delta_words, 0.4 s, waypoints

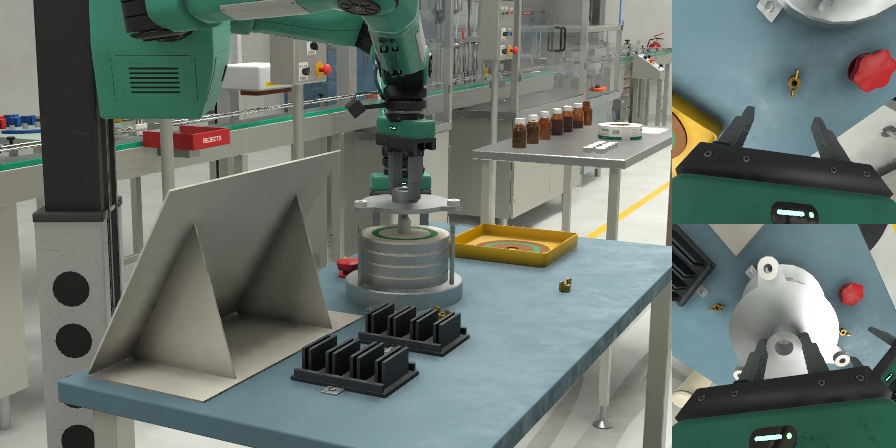R 115 296 1715, 0 100 0, -51 0 86, 44. L 120 421 1928, 0 100 0, -100 0 -7, 77. Base. Camera 477, 0 20 98, 100 0 0

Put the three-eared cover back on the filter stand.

R left 1 down 18 near 1 close 10 L right 0 B500500500
